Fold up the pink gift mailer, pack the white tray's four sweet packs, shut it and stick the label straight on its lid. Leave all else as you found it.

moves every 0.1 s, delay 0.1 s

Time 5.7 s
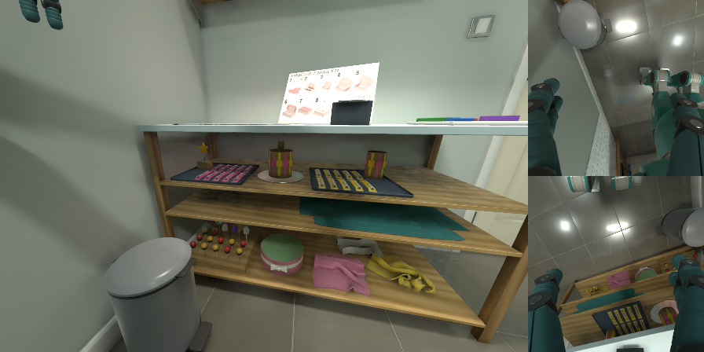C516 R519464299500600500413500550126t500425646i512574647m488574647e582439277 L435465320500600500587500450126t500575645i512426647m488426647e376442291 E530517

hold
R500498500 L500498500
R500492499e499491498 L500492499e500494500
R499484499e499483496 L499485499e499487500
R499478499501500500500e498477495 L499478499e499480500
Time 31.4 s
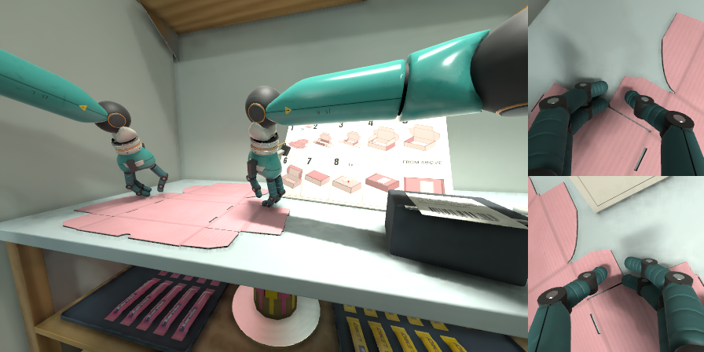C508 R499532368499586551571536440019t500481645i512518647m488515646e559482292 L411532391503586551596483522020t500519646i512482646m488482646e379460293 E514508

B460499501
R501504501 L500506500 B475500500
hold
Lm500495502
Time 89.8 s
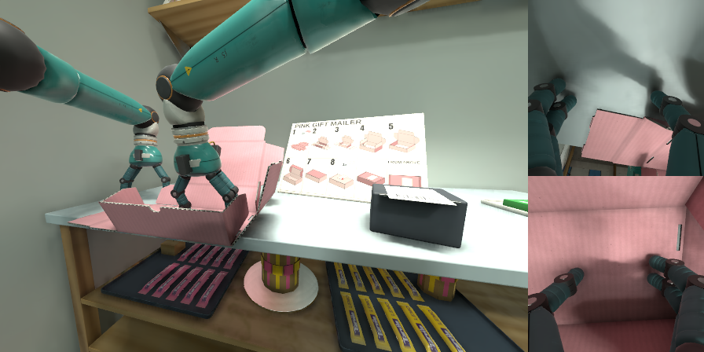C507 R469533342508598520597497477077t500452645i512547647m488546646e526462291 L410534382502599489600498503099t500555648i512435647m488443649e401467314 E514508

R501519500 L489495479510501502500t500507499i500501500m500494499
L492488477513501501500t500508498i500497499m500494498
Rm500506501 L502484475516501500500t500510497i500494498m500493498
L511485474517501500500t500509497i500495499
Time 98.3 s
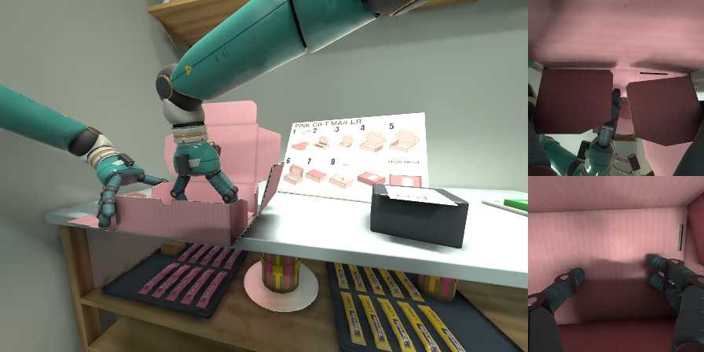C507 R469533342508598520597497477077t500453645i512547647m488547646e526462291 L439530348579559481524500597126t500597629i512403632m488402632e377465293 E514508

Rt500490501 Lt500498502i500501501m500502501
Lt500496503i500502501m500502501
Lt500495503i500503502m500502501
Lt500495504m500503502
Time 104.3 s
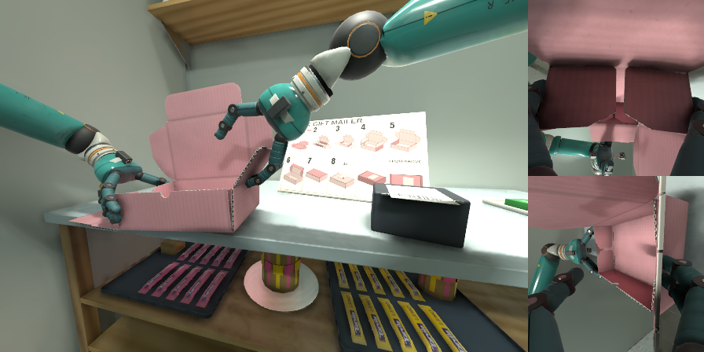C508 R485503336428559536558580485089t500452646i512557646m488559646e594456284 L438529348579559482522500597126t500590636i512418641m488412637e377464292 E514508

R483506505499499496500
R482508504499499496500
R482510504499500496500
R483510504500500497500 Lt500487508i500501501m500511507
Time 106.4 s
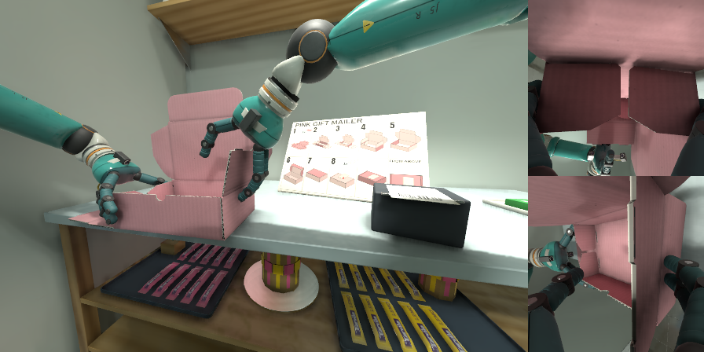C508 R479510338438570534569570481096t500452646i512563645m488566644e583455289 L437529348579559483521500598126t500595632i512415639m488409635e377464292 E514508

hold
hold
hold
hold
hold
hold
hold
hold
hold
hold
hold
hold
hold
hold
hold
hold
hold
hold
hold
hold
hold
hold
hold
hold
hold
hold
hold
hold
hold
hold
hold
hold
hold
hold
hold
hold
hold
hold
hold
hold
hold
hold
hold
Lm500506504
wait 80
R495498501
R500498499e505499498
R506498498
R511499497 Lt500492505m500507505
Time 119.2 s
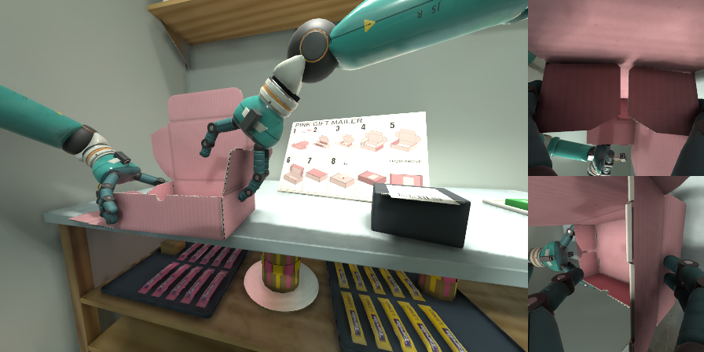C508 R480510338437570534569570482094t500452646i512562646m488565645e584454288 L438529348579558483521500598126t500594633i512415639m488409635e377464292 E514508

R513499497
R514497497501499504500
R514494497501500505500
R514491497502500507500
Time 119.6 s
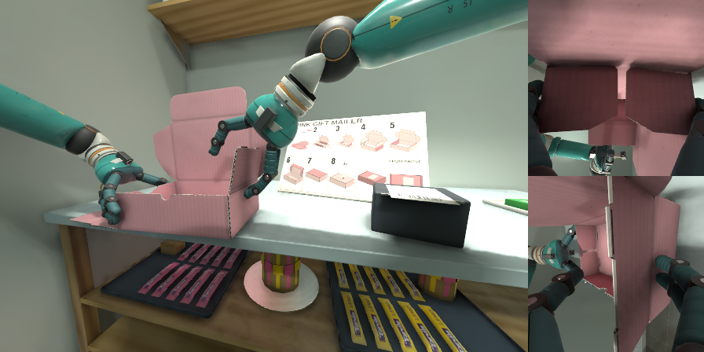C508 R486509336434567534566573483085t500452646i512553647m488555647e591455285 L439529347579559482523500597126t500591634i512415639m488410637e377464292 E514508

R513488497502500508500t500502500i500497500m500497500 Lt500497502m500504502
R513488497502500509500t500504500i500496500m500496500 Lt500499501m500501501
R512489497502500508500t500501500 Lt500501499i500499499m500499499
R508494499501500505500i500497500m500496500
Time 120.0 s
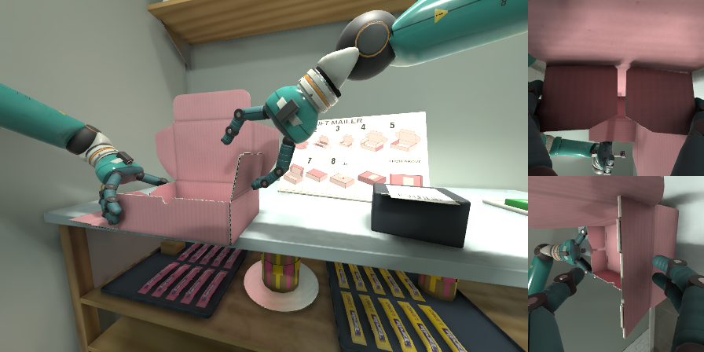C508 R491504335427558537557581485080t500454646i512550647m488551647e600457280 L439529347579559481523500597126t500592634i512415639m488410637e377464292 E514508

Ri500497500m500496500
Rt500503500i500496500m500495500
Rt500508500i500493500m500493500
Rt500502500i500498500m500498500 Lt500499501
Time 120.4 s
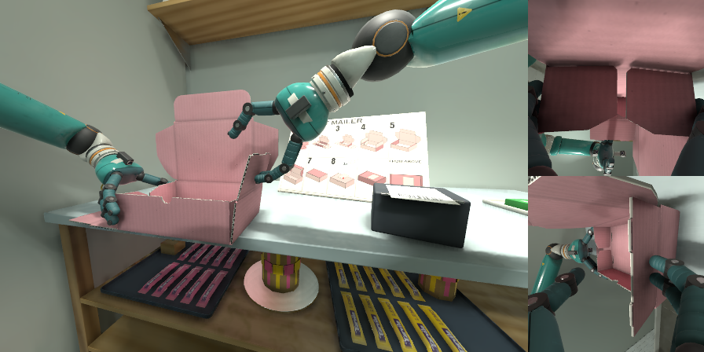C508 R492502335426556537555583486077t500454646i512547647m488549647e601458280 L439530347579559481523500597126t500593633i512414638m488409636e377464292 E514508

Rt500503500i500497500m500496500 Lt500501500i500498499m500502501
Rt500495500i500502500m500500499 Lt500498501i500500501m500504502
Lt500494504i500503502m500506504
Lm500505503
Ri500502499
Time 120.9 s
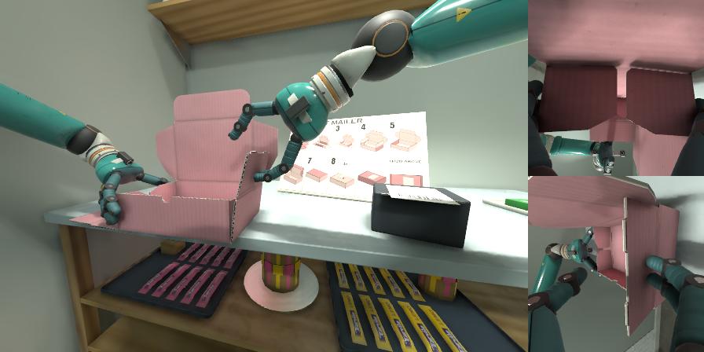C508 R492502335426556537555583486074t500454646i512545647m488547646e601458280 L439529347579559481523500597126t500592634i512414639m488411637e377464292 E514508

Lt500498502m500503502
Rm500498501 L501499498t500499500i500499499m500502501
L501498498t500501500i500498499m500501501
hold
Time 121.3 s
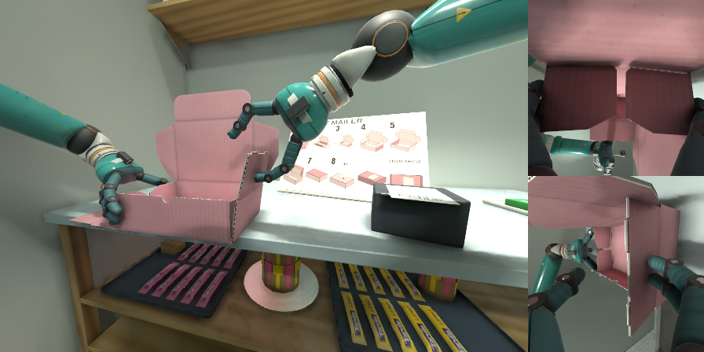C508 R492503335426556537555583486076t500453646i512546646m488547646e601458280 L439529347579559481523500597126t500592634i512416639m488411637e377464292 E514508

Li500498499
Rm500498500 Lt500499500m500501500
hold
R499498500500500501500 Li500499499
R497497500
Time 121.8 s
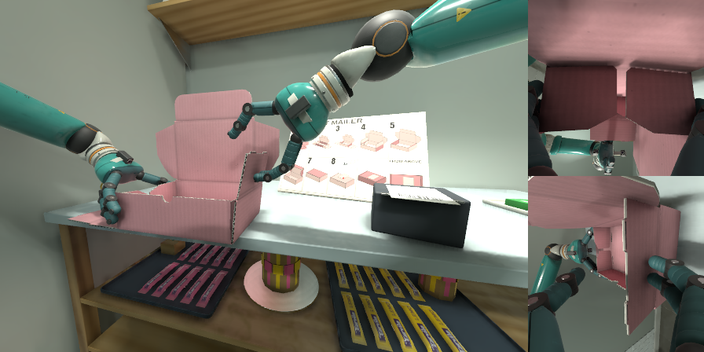C508 R492502335425556537555583486076t500453646i512546646m488546647e601458280 L440529347579559481523500597126t500593633i512414638m488411637e377464292 E514508

R495497501 Lt500498502i500501501m500501501
R495497501501500501500 Lt500495503i500503502m500503502
R495496501 Lt500493504i500505503m500505503
R496496501500500501500 Lt500496502i500502501m500503502
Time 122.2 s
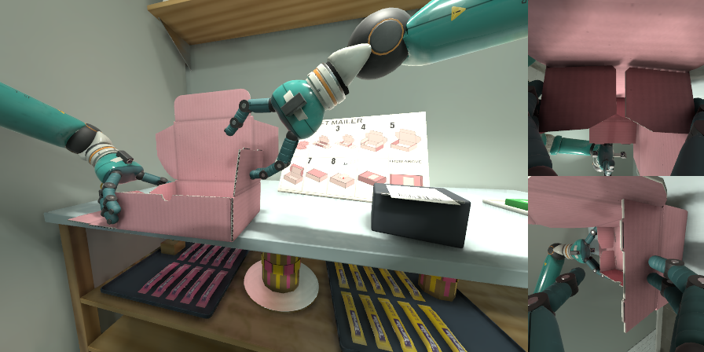C508 R490501335425554537553584486076t500453646i512546646m488546647e600458281 L440529347579559481523500597126t500591635i512415640m488411637e377464292 E514508

R495497502m500498500 Lt500500501
R495498501e496496502 Lt500501499i500499499m500501501
R494497501 Lt500501500i500498499
R494497501 Lm500501501
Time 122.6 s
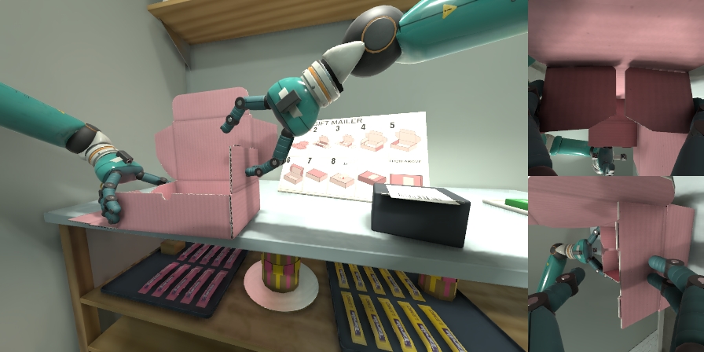C508 R488499336424554537553584486076t500453646i512546646m488546647e598456281 L439529347579559481523500597126t500592634i512415639m488411637e377464292 E514508

R494499501 Li500498499
R494500502500500499500 Lt500499500m500501501
R494500502 Lt500499500
R493500502499500499500m500496500
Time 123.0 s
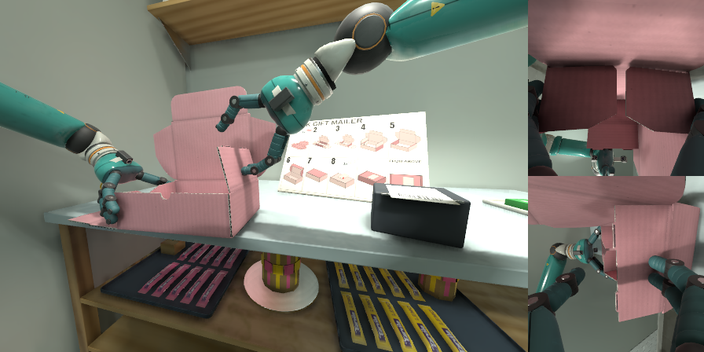C508 R486499336425555537554583486077t500453646i512546646m488548646e596456283 L439529347579559481523500597126t500593633i512413638m488410636e377464292 E514508

R493500502499500498500
R493500502m500495500 Lt500499501m500503501
R494501501500500499500 Lt500497502i500501501m500504502
R494502501500500499500m500495500 Li500502501
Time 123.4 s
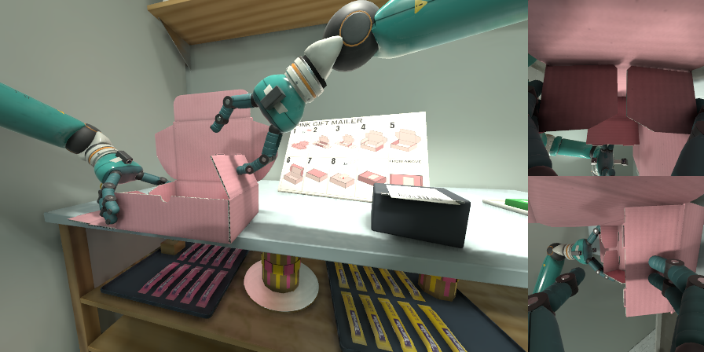C508 R483499337427557536556581485076t500453646i512546646m488547646e593455284 L439529347579559481523500597126t500593633i512413638m488411637e377464292 E514508

R494502502500500499500m500495500 Lt500496503
R494502502500500499500
R494502502500500499500 Lt500497502
R494503502500500499500m500496501 Lt500499501i500499500m500501501
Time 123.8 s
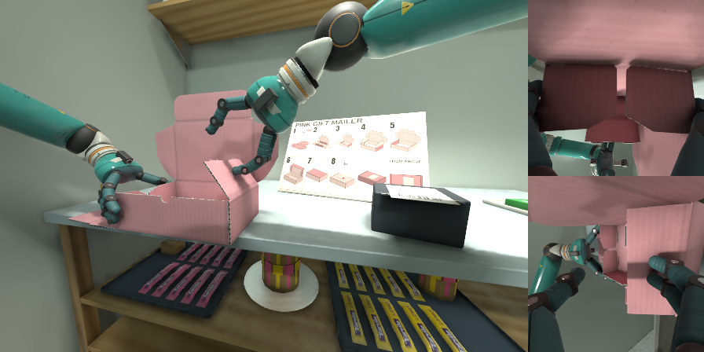C508 R481500337428559536558580485075t500453646i512546646m488545646e590455286 L439529347579559481523500597126t500592634i512415639m488411637e377464292 E514508

R494503502500500499500
R494503501500501499500 Li500499499
R495504501500501499500m500498501 Lt500499500i500499499
R495504501500500499500 Lm500501501
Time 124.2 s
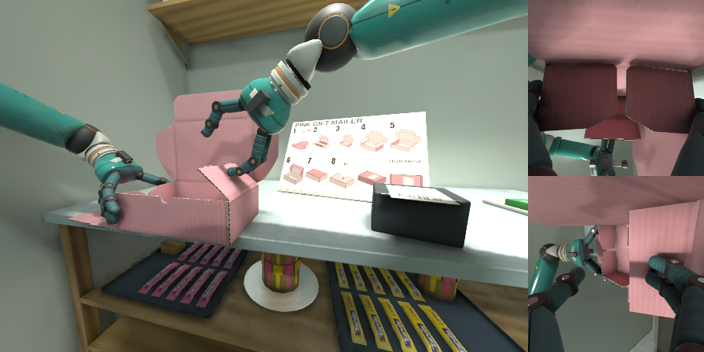C508 R479501338429561536560579485075t500453646i512546646m488543647e588455287 L439529347579559481523500597126t500593634i512414639m488410636e377464292 E514508

R496505502499500499500 Lt500499500
R496505502499500498500m500501500 Lt500499501m500502501
R496505501 Lt500496503i500502502m500505503
R496505501500500499500 Lt500493505i500505503m500507504
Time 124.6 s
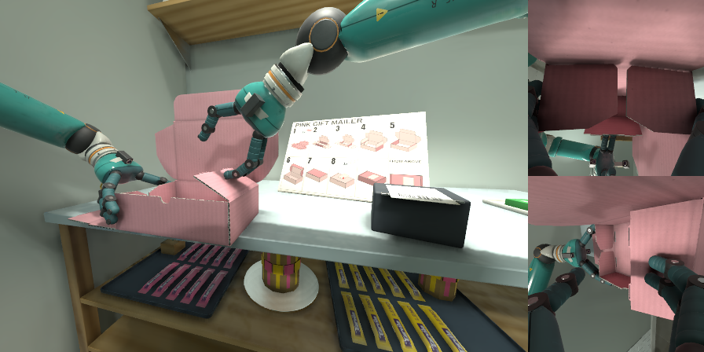C508 R477503338431563535562577484075t500453646i512546646m488544647e585455288 L439529347579559481523500597126t500593633i512414638m488410636e377464292 E514508

R496505501500500499500m500502500 Lt500494504i500504502m500505503
R496505502500500498500 Lt500497502i500501500m500504502
R496505501m500502500 Lt500499500i500499499m500502501
R496506501500500499500m500502500 Lt500500501i500498499
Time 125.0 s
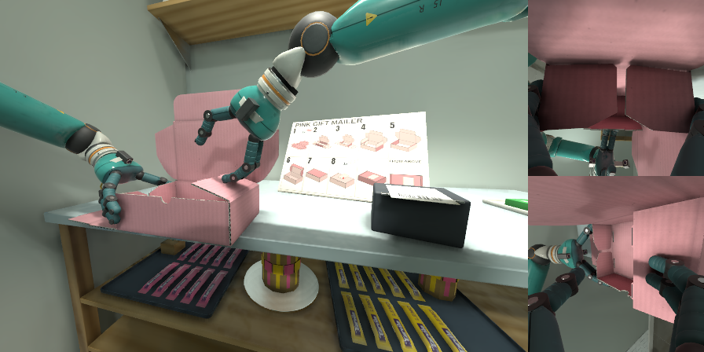C508 R476505339432565535564575484075t500453646i512546646m488545647e583455289 L439529347579559481523500597126t500591634i512416640m488411637e377464292 E514508

R497506501500500499500m500502500 Lt500500501i500498499m500501501
R497506501499500499500m500502500 Lt500500501
R497506501499501499500 Lt500499500i500498499
R498506501500501498500m500503500 Lm500501501
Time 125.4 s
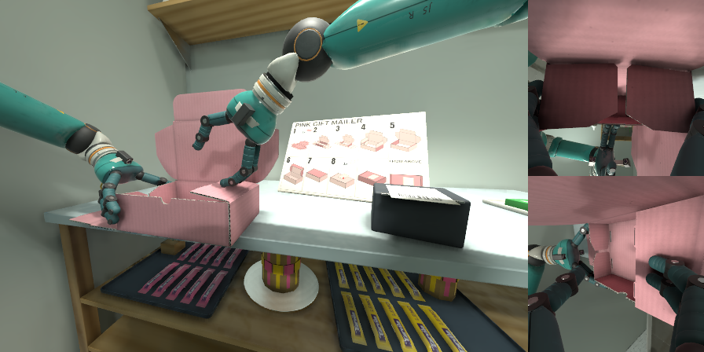C508 R475507339434566534565574483075t500453646i512546646m488545646e581456290 L439529347579559481523500597126t500593634i512414639m488410637e377464292 E514508

R498506501500500498500e495497501
R498506501m500504500
R498506501500500499500
R499507501500500498500m500504500
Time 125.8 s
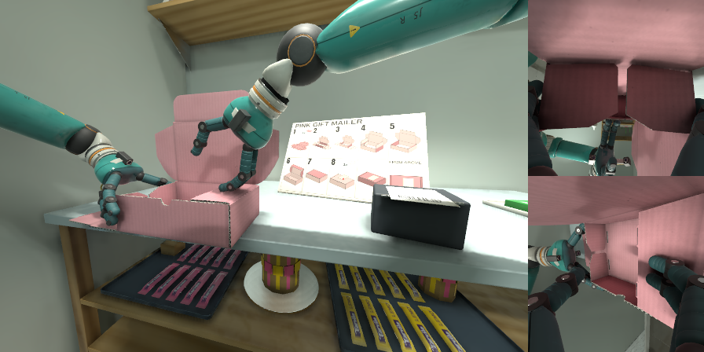C508 R474510339435568534567572483075t500453646i512546646m488545646e579455290 L439530347579559481523500597126t500593633i512414639m488410636e377464292 E514508

R500505501m500505500
R500505501
hold
Rm500506501
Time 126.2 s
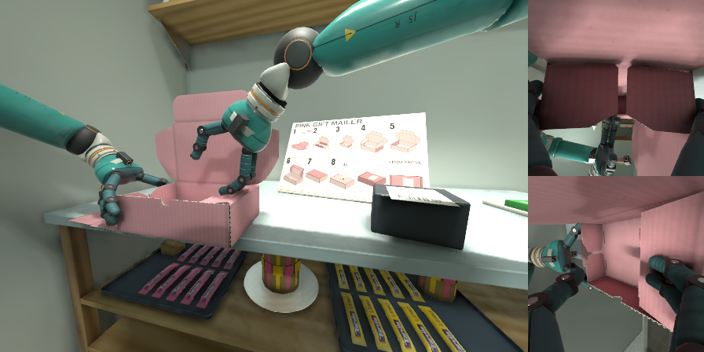C508 R474511339436569534568571483075t500453646i512546646m488544646e578456291 L439529347579559481523500597126t500593633i512414639m488410636e377464292 E514508

hold
R500503500500500500500m500507501
hold
hold
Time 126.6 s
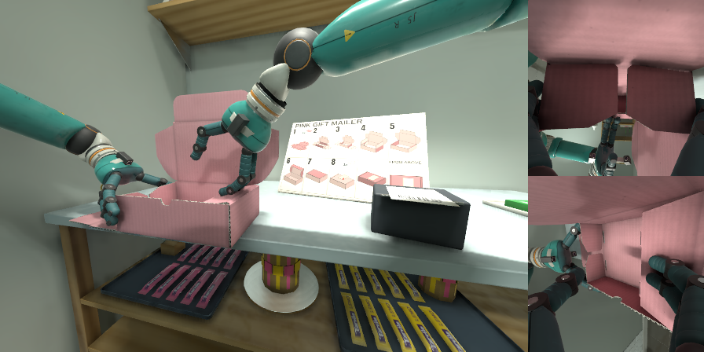C508 R474511339437570534568571483075t500453646i512546646m488545647e578456291 L439529347579559481523500597126t500593633i512414639m488410636e377464292 E514508

hold
Rm500507499
R502498500500500502500
R506489499501500505500
R512482497502500507500
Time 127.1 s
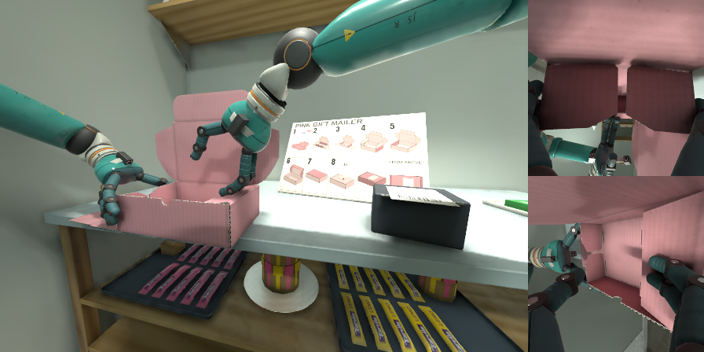C508 R474510339435568534567572483076t500453646i512546646m488547647e580456290 L440529347579559481523500597126t500593633i512414639m488410637e377464292 E514508

R518482496502500508500
R523486495502500508500m500503500
R531493493502500507500
R537499491501499505500m500501500e537504480
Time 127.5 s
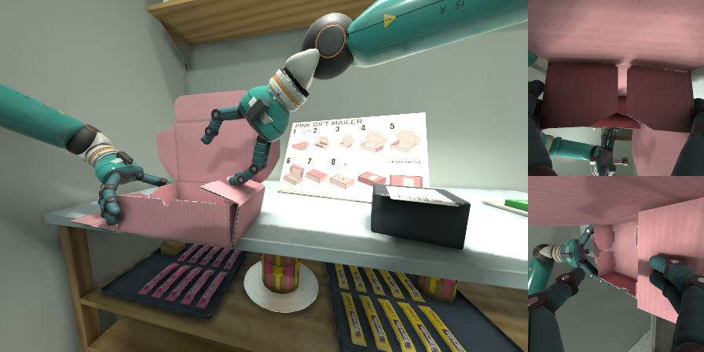C508 R482503337428560536559579485078t500453646i512546646m488549647e593457284 L440529347579559481523500597126t500593633i512414639m488410637e377464292 E514508

R541504490499498503500
R541508490498498501500i500499500
R541510490499498501500t500506499i500494500m500495500
R540512491499497503500t500514499i500488500m500488500
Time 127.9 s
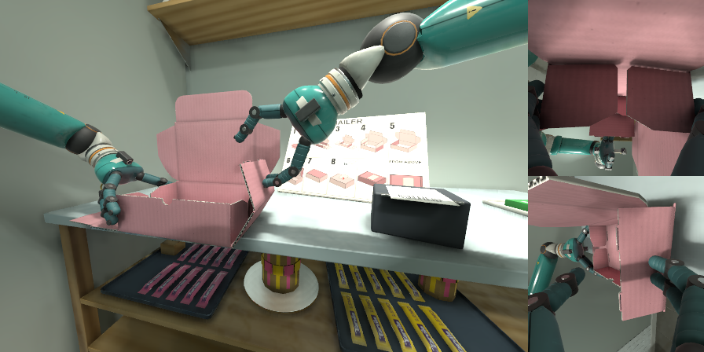C508 R500505333426558534556581485078t500454646i512546646m488550647e609460274 L440529347579559481523500597126t500593633i512414639m488410637e377464292 E514508

R537515492499496506500t500501500i500499500m500495500
R530516493499495507500t500499497i500500497m500496497
R521514496499496506500t500501499i500499499m500497500
R511512498500498504500t500499497i500500497m500499497
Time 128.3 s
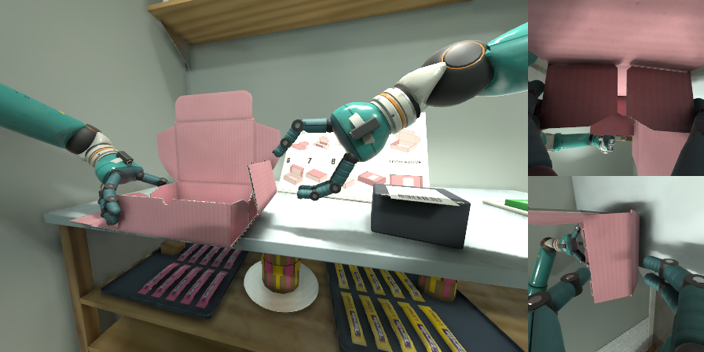C508 R514511329420552529550585487066t500458644i512541645m488542645e619473264 L439529347579559481523500597126t500593633i512414639m488410637e377464292 E514508

R503512500500499502500t500503497i500499499m500498499
R499512500t500509499i500493499m500492499
R498512501t500501496i500497493m500497493
R497510501t500500493
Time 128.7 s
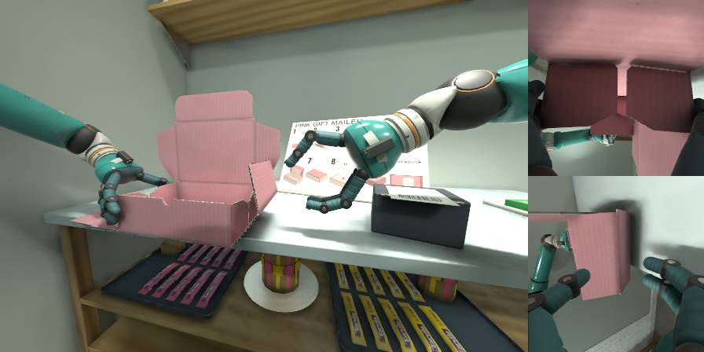C508 R516515329418549528548587488060t500462642i512539644m488539644e619477264 L440529347579559481523500597126t500593633i512414639m488410637e377464292 E514508

R497510501t500497494i500500493m500501493
R497510501t500505491i500498493m500498493
R497510501t500506493i500496493m500496493
R497508501i500496495m500495495
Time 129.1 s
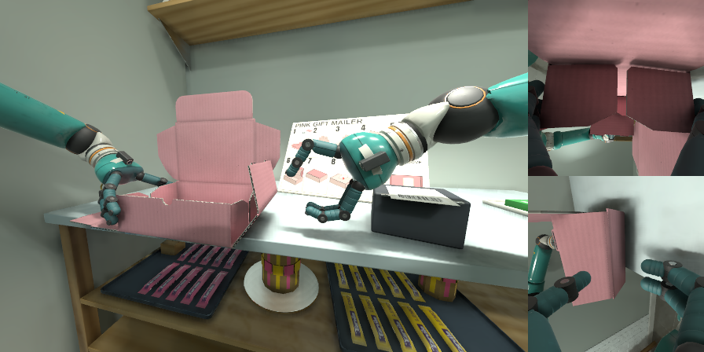C508 R514520329418550528548587488054t500464635i512535635m488536636e618480265 L440529347579559481523500597126t500593633i512414639m488410637e377464292 E514508

R499504501500500499500t500502503i500498500m500498500
Rt500504505i500493498m500493498
Rt500497502i500499500m500498499
Rt500499497i500500499
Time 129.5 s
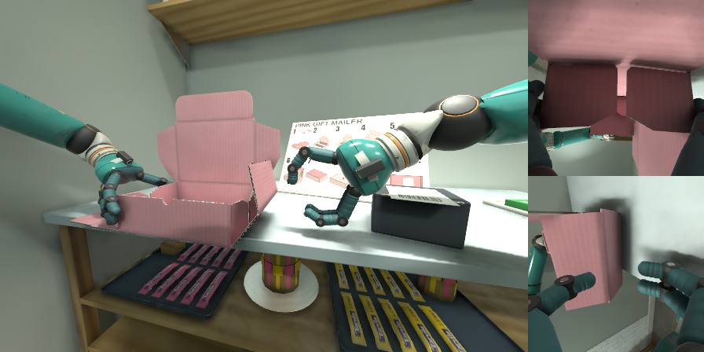C508 R514522330418550528549586488041t500470634i512528631m488529631e618480265 L440529347579559481523500597126t500593633i512414639m488410637e377464292 E514508

R495499500500500501500t500497499i500500499m500500499
R486498502501500503500t500502499i500497499m500497499
R480496504501501505500t500499499i500499500m500499500e490502511
R478496505501501505500t500503498i500497500m500497500e489502512
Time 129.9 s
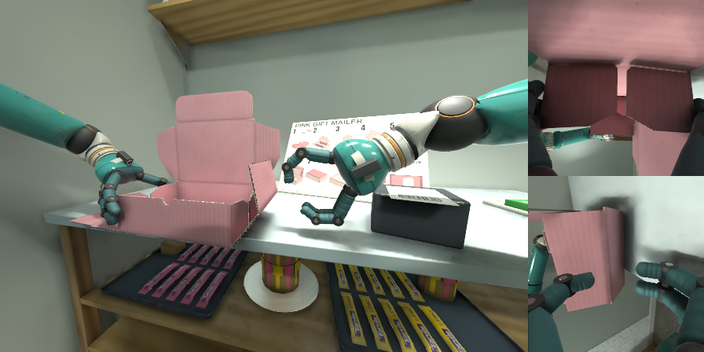C508 R510521330417548528546588488042t500469632i512528630m488527630e615481268 L440529347579559481523500597126t500593633i512414639m488410637e377464292 E514508

R478496505501501505500t500498499i500501501m500501501e489501512
R479497505501501504500t500503498i500498500m500498500e488501512
R481497505t500502499i500501500m500501500
R482499504500500499500
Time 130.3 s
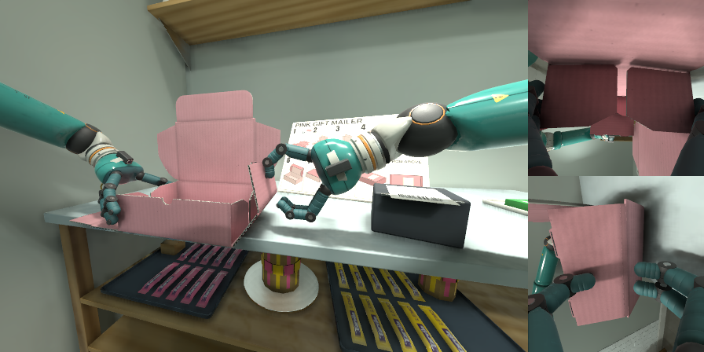C508 R501519333414542530540591489040t500470629i512527630m488527630e610481273 L440529347579559481523500597126t500593633i512414639m488410637e377464292 E514508

R483501504500500497500i500499500m500499500
R483501505499500497500t500504499i500497499m500497499
R484501505499500497500t500508497i500493498m500493498
R485501504499500496500t500513495i500489496m500489496
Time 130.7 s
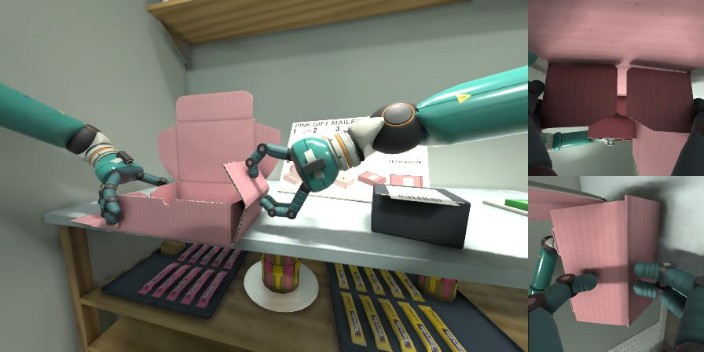C508 R493520334416545529543589488036t500473629i512525630m488525630e604476279 L440529347579559481523500597126t500593633i512414639m488410637e377464292 E514508

R488502503499501494500t500509497i500492498m500492498
R494504501499502492500t500504500
R499505500499502490500t500499502i500500501m500499501
R501506500498502489500t500499502i500500502m500499502e484467506
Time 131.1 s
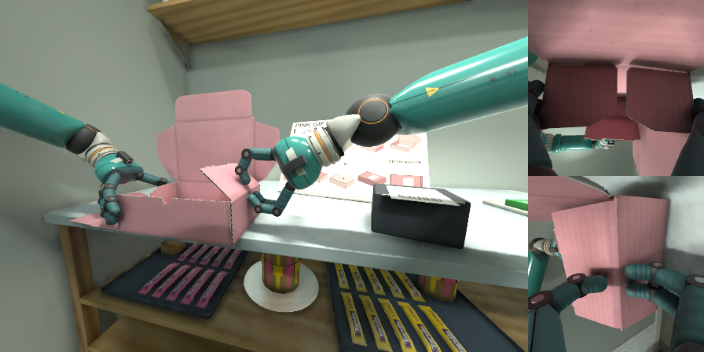C508 R490521335420552530550586486018t500483625i512517627m488518627e598468283 L439529347579559481523500597126t500593633i512414639m488410637e377464292 E514508

R501506500498501491500e485475505
R500504501499501495500t500502501i500498501m500498501e493488502
Rt500499503i500502502m500502502e497496501
hold
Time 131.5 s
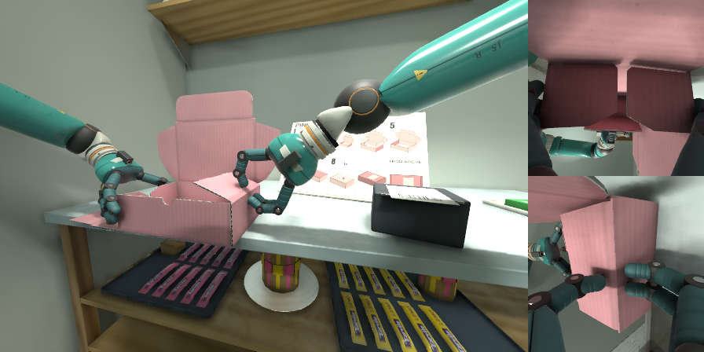C508 R490522335427561530559579484019t500481627i512517629m488517629e593457285 L439529347579559481523500597126t500593633i512414639m488410637e377464292 E514508

R500503500t500498503
Rt500498503
hold
Rt500499503
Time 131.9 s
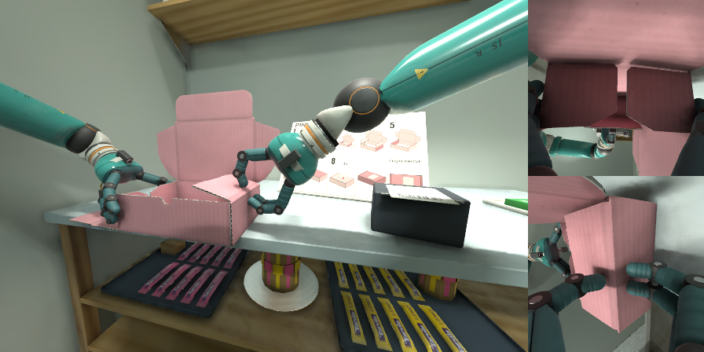C508 R490522335427561530559579484022t500480629i512519631m488519631e593457285 L439529347579559481523500597126t500593633i512414639m488410637e377464292 E514508

R500504501t500499503
R499506501
R499508501
R500509500
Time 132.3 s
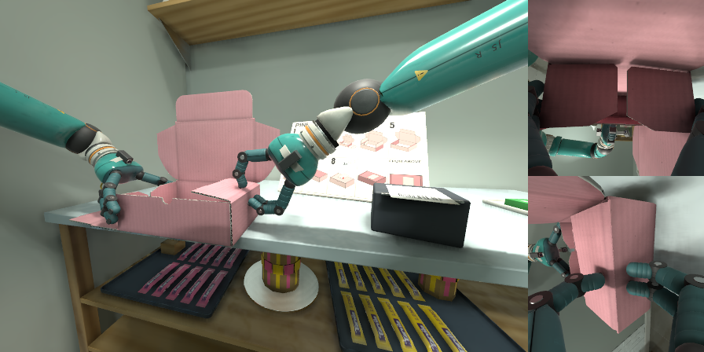C508 R490523336427561531559579484023t500479631i512519631m488519631e593457285 L439529347579559481523500597126t500593633i512414639m488410637e377464292 E514508

R500509500
R500510500t500502500
R500510500
R500510500t500504499
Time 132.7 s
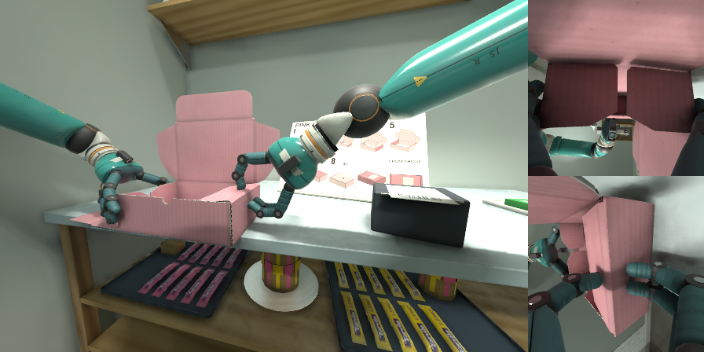C508 R490524336427561531559579484025t500477631i512519631m488519631e593458285 L439529347579559481523500597126t500593633i512414639m488410637e377464292 E514508

R500511500t500505499
R500511500t500506499
Rt500507499
R500510499t500508498
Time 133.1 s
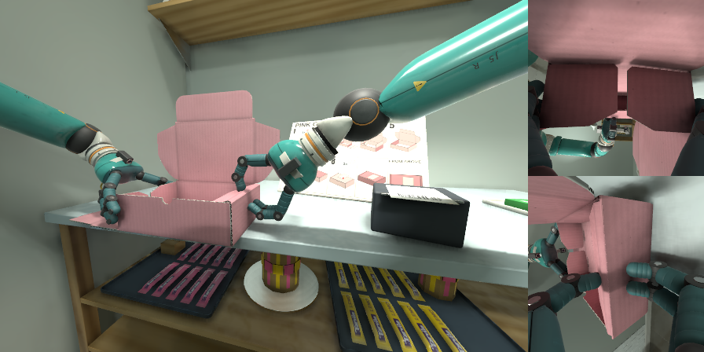C508 R490525336426560531558580484026t500476631i512519631m488518630e593459285 L439529347579559481523500597126t500593633i512414639m488410637e377464292 E514508

Rt500505498
Ri500498499m500499500
Rt500507496i500496498m500497499
R501510499499500500500t500510495i500494497m500495498
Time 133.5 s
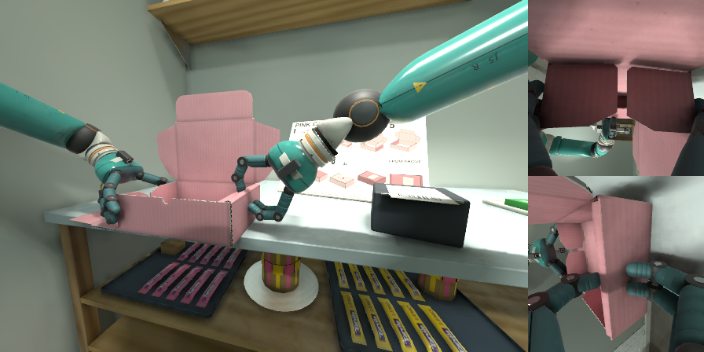C508 R490525336427560531559579484026t500475630i512518630m488518630e592459286 L439529347579559481523500597126t500593633i512414639m488410637e377464292 E514508

R502512499500500503500t500513494i500493497m500493498
R503514499501500506500t500515494i500494498m500493498
R503514499501500507500
R503515499501500506500t500515494 Lt500500501
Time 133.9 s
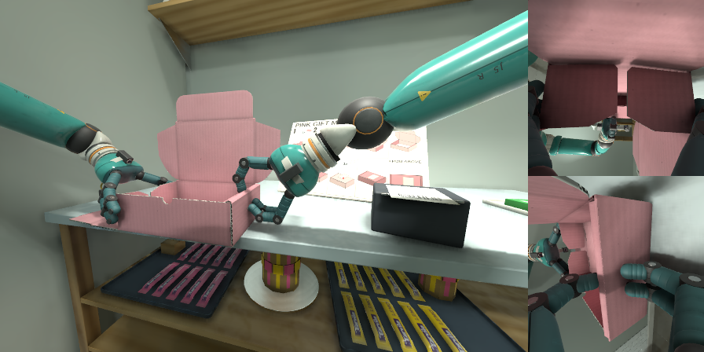C508 R490526336423554532553584486023t500474630i512512628m488516628e595463285 L440529347579559481523500597126t500593633i512414639m488410637e377464292 E514508

R503515499t500514494i500499500m500495500
R503516499t500513494i500501500m500497500
Rt500513495i500502501m500498501
R503516499t500512496i500503502m500500502
